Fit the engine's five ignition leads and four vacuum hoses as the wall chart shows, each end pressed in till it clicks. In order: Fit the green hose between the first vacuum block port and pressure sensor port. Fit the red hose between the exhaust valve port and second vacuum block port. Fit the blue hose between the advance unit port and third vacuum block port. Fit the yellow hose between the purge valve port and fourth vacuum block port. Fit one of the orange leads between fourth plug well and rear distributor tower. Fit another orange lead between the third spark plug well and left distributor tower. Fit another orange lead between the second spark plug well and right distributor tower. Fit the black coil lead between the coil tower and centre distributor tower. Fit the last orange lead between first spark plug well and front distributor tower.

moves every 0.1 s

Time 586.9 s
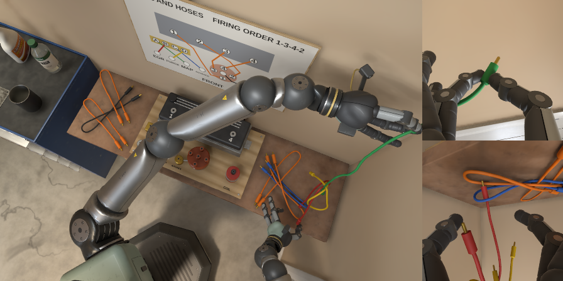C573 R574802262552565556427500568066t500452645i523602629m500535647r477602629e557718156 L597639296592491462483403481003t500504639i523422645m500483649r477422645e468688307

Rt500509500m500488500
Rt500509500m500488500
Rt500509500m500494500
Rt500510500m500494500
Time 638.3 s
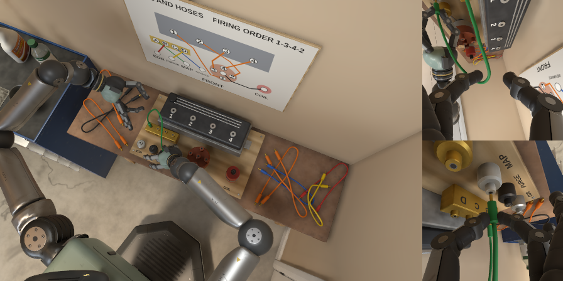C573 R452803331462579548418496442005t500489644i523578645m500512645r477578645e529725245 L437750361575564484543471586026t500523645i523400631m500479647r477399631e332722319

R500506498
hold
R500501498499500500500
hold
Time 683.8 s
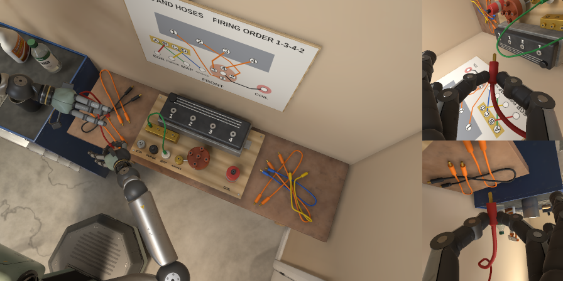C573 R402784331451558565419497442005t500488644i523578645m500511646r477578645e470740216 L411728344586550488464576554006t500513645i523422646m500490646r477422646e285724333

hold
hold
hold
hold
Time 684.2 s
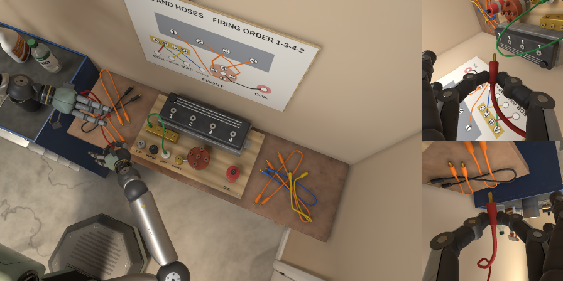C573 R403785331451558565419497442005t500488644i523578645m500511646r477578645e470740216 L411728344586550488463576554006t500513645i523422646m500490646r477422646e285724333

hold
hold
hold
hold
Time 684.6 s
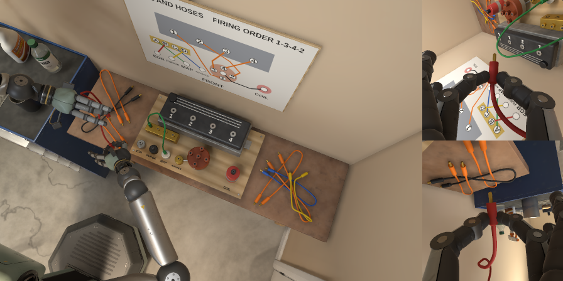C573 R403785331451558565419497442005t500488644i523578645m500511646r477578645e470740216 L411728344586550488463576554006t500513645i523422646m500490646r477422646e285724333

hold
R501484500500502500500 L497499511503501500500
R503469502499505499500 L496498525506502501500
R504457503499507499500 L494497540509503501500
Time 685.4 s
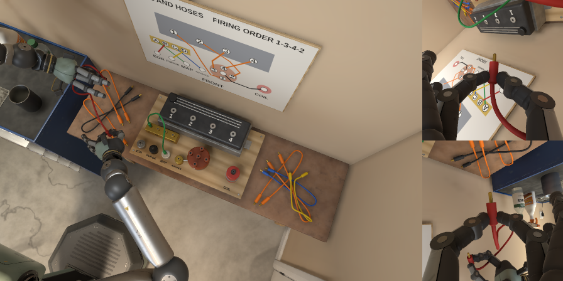C573 R409754335468561573408497461005t500488644i523578645m500511646r477578645e469727220 L405733377583556495467556576006t500513645i523422646m500490646r477422646e291713331

R529460520499514499500 L476538540520507504500t500472483m500541470
R537476525499515500500 L480540524520507504500r500501500
R542492528500516500500 L487536511520507505500t500477488i500501500m500534478r500502500
R541511527501515499500 L495528505519507505500t500480491m500531482
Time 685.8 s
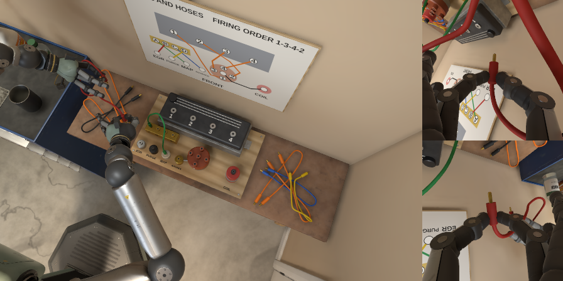C573 R426746347485562577402497483005t500488643i523578645m500511646r477578645e467721226 L398750386579561503474529592006t500513644i523423646m500489646r477424646e287717332

R537525524501515499500 L500521504517507505500t500478489m500534479r500500499
R528540517502515500500 L502517507514506504500t500474485m500539473r500499500
R519550511502514500500e500522504 L502514510511505504500t500470482i500499499m500544467r500498500
R511554507502513500500e500523503 L500511513509504503500t500475486i500501500m500538474r500501501
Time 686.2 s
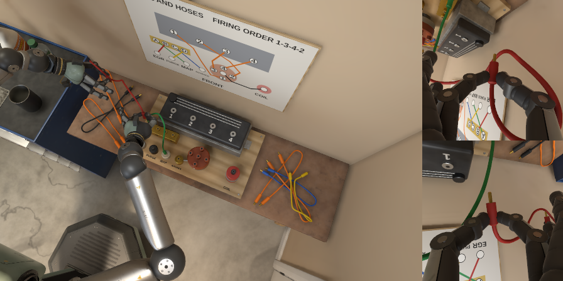C573 R438765354501561580400497504005t500488643i523578645m500511646r477578645e467728229 L399757391575565509481509598005t500513644i523423645m500490646r477423645e289718332

R506554504502511500500e499525503 L498508513507503502500t500480490m500531482
R503552502502509500500e498525503 L497505508r500501500
R501548501502506500500e497523503 L497502502i500499500
R500538500501503500500
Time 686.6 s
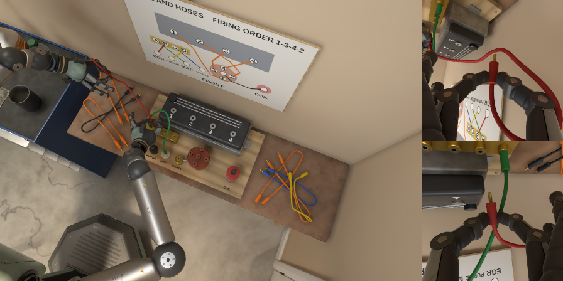C573 R440787356511559580401497515005t500488643i523578645m500511646r477578645e466738230 L399760394575565510483504598006t500513644i523424645m500489647r477424646e292718332

R499530499
R499517499
hold
Lr500499500
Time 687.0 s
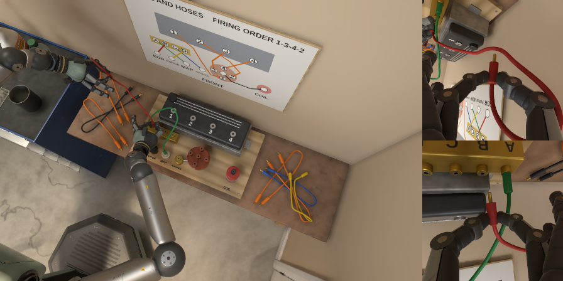C573 R440793356511559580401497515005t500488643i523578645m500511646r477578645e466742229 L399759394575565510483504598006t500513644i523423645m500489647r477424646e292718332

hold
hold
hold
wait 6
R501506499505500500500
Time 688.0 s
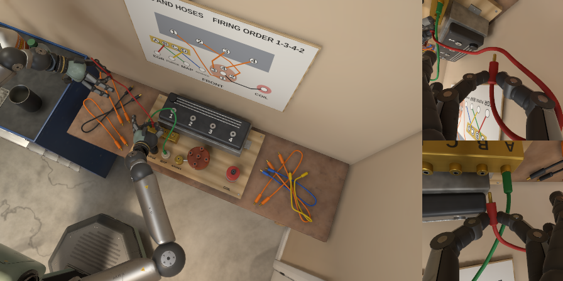C573 R440793356511559580401497515005t500488643i523578645m500511646r477578645e466742229 L399760394575565510483505598006t500513644i523423645m500489647r477423646e292718332

R503512499509500501500
R505516498510500501500
R505514499510501500500
R503509498506501500500
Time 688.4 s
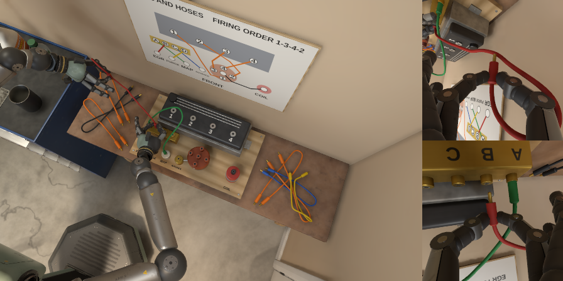C573 R442798356511548587401495515005t500488643i523578645m500511646r477578645e466748224 L399759394575565510483505598006t500513644i523423645m500489647r477423646e292718332

Lt500476487i500499500m500537476
R499500499 Lt500472484m500542470
Lt500469480m500546463
R499500499 Lt500465477m500549457
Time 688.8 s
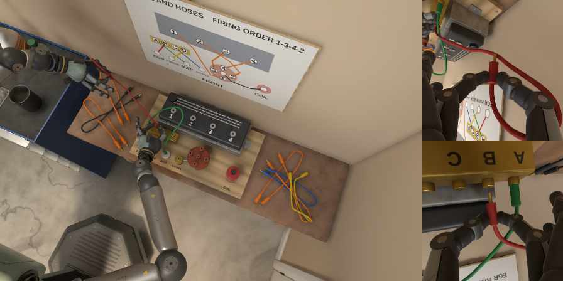C573 R442799356511546588401494515005t500488643i523578645m500511646r477578645e466749224 L399760394575565510483505598005t500512644i523422645m500490647r477423646e292718332

Lt500463473m500552451
R499500498501500500500 Lt500462471m500553447
R498502497
R499504497501500501500
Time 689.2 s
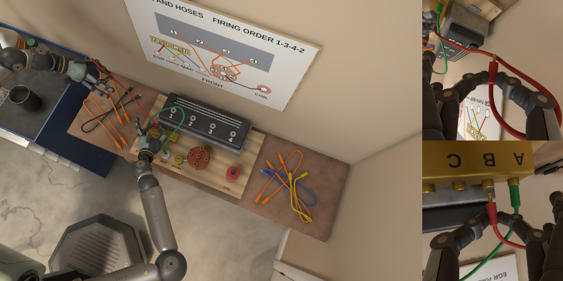C573 R442800356511546588401494515005t500488643i523578645m500511646r477578645e466749223 L399760394575565510483505598004t500511643i523422645m500489646r477423646e292718332

R499505499
R500506499
R500506499
R500507498
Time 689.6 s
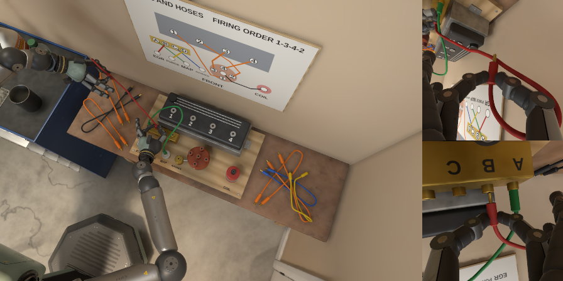C573 R442801356510544589401493515005t500489643i523578645m500511646r477578645e466750223 L399759394575565510483505598004t500511643i523422645m500489646r477423646e292718332

hold
hold
hold
R500510499
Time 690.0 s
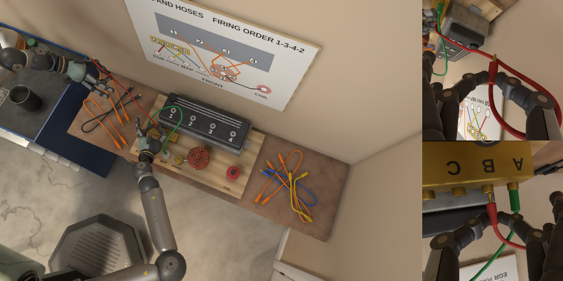C573 R442801356510544589401493515005t500489643i523578645m500511646r477578645e466750223 L399760394575565510483505598004t500511643i523422645m500489646r477423646e292718332

R500512498
hold
hold
R500512498
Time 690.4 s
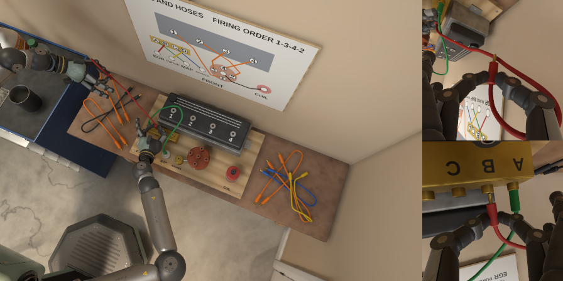C573 R442801356510543589401493515005t500489643i523578645m500511646r477578645e466751223 L399759394575565510483505598004t500511643i523422645m500489646r477423646e292718332

hold
hold
R499504498
R499497498
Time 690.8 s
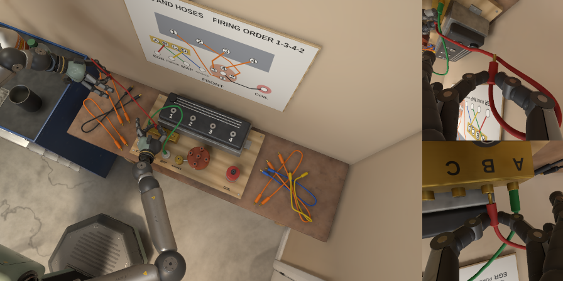C573 R442801356510544589401493515005t500489643i523578645m500511646r477578645e466751223 L399760394575565510483505598004t500511643i523422645m500489646r477423646e292718332

R499494499
R499493500
R499494499
hold
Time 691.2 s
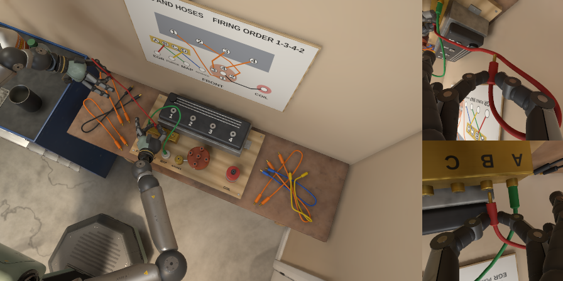C573 R442800356510545589401493515005t500489643i523578645m500511647r477578645e466750223 L399760394575565510483505598004t500511643i523422645m500489646r477423646e292718332

hold
hold
hold
R499499499502500500500
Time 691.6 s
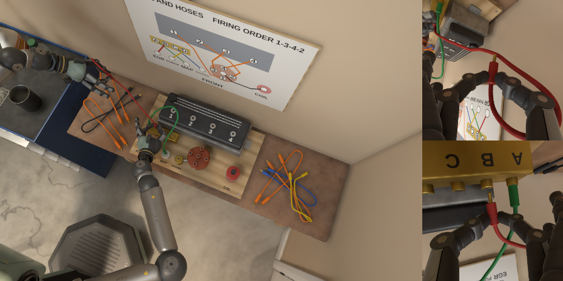C573 R442799356510545589401493515005t500489643i523578645m500511647r477578645e466750223 L399760394575565510483505598004t500511643i523422645m500489646r477423646e292718332

R500501499509500500500
R502503498516500500500
R502503497513500500500e497512496 Lt500464474m500552451
hold
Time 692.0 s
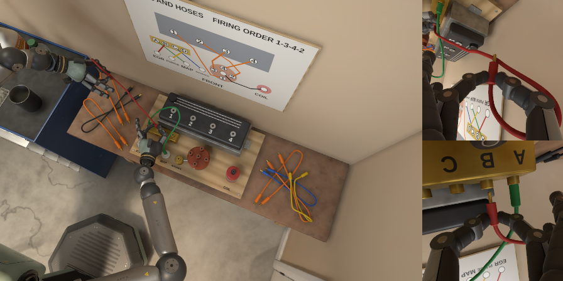C573 R442800356510531595401491513005t500489643i523578645m500511647r477578645e466754220 L399760394575566510483505598004t500511643i523422645m500489646r477423646e292718332

R500499499 Lt500463472m500554447
hold
hold
R500501498
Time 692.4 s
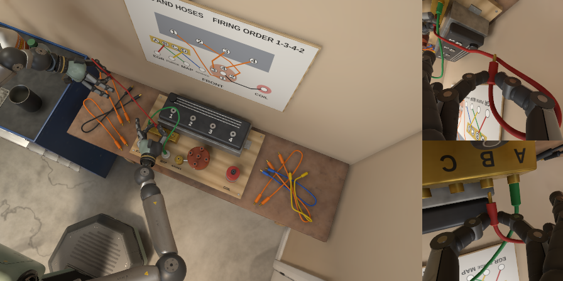C573 R442800356510530595401491513005t500489643i523578645m500511647r477578645e466754220 L399760394575565510483505598004t500511643i523422645m500489646r477423646e292718332

R500502498
R500504498
R500506499
R500507499
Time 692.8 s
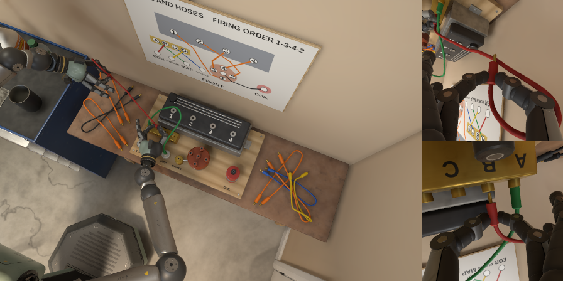C573 R442801356510530595401491513005t500489643i523578645m500512647r477578645e466755220 L399760394575565510483505598004t500511643i523422645m500489646r477423646e292718332

R500507498
hold
hold
R500504499
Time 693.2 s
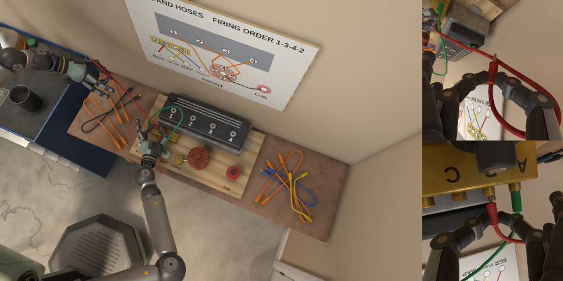C573 R443802356510529595401491513005t500489643i523578645m500512647r477578645e465755221 L399760394575565510483505598004t500511643i523422645m500489646r477423646e292718332

hold
hold
R500503499
R500503500
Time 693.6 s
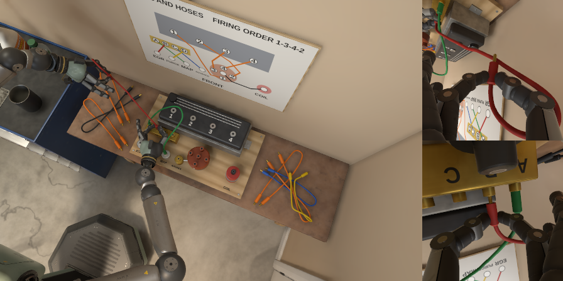C573 R443802356510529595401491513005t500489643i523578645m500512647r477578645e465755221 L399760394575565510483505598004t500511643i523422645m500489646r477423646e292718332

R500506500
R500510499
R500512498
R500512498
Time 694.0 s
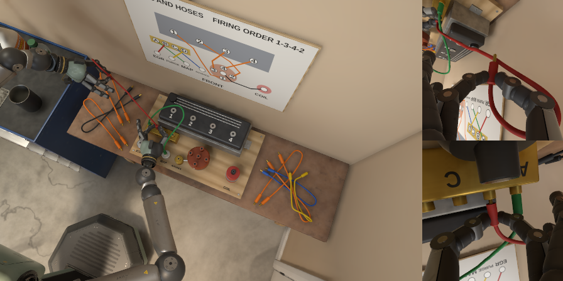C573 R443803356510529595401491513005t500489643i523578645m500512647r477578645e465756221 L399760393575565510483505598004t500511643i523422645m500489646r477423646e292718332

R500512498
L498499501
Rt500535474
hold
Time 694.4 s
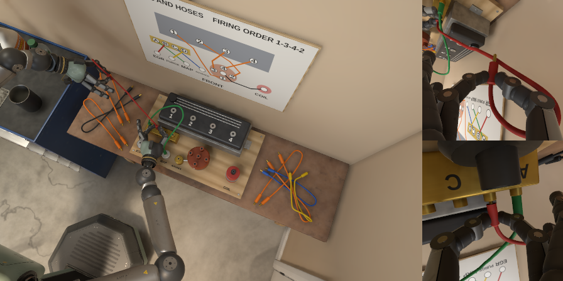C573 R443804356510528595401491513005t500490642i523578645m500512647r477578645e465757221 L399760393575565510483505598004t500511643i523422645m500489646r477423646e292718332

R500508498
R500506499
hold
hold
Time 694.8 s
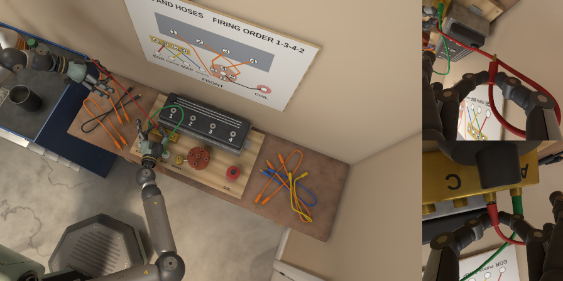C573 R443804356510529595401491513005t500490642i523578645m500512647r477578645e465756221 L399760393575565510483505598004t500511643i523422645m500489646r477423646e292718332

R500503499
R500502499
R500505499
R500509499
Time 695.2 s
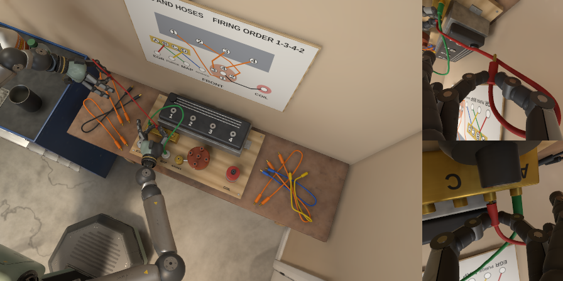C573 R443804356510529595401491513005t500490642i523578645m500512647r477578645e465756221 L399760393575565510483505598004t500511643i523422645m500489646r477423646e292718332

R500513499
R500516498
R500516498
hold
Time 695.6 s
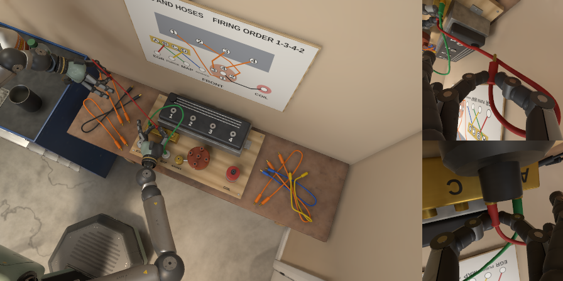C573 R443805356510528595401491513004t500491642i523578645m500513647r477578645e464757221 L399760393575565510483505598004t500511643i523422645m500489646r477423646e292718332

hold
hold
hold
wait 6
R500511499
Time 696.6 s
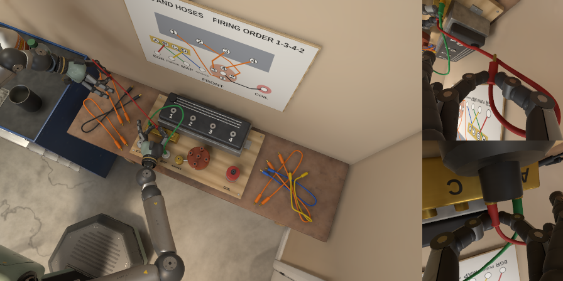C573 R443805356510528595401491513004t500491642i523578645m500513647r477578645e464757221 L399760393575565510483505598004t500511643i523422645m500489646r477423646e292718332

R500507499
R500503499
hold
R500503500
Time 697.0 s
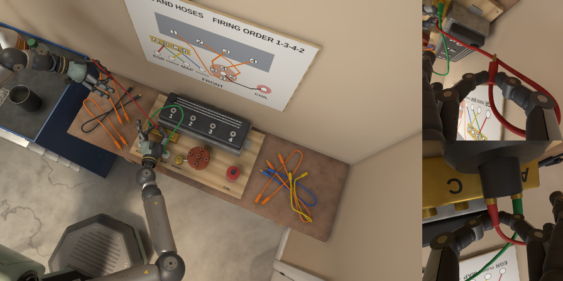C573 R443805356510529595401491513004t500491642i523578645m500513647r477578645e465757221 L399760393575566509483505598004t500511643i523422645m500489646r477423646e292718332

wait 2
Rt500528483m500452464
Rt500510496m500480492
Rt500499500m500499500
Rm500500499
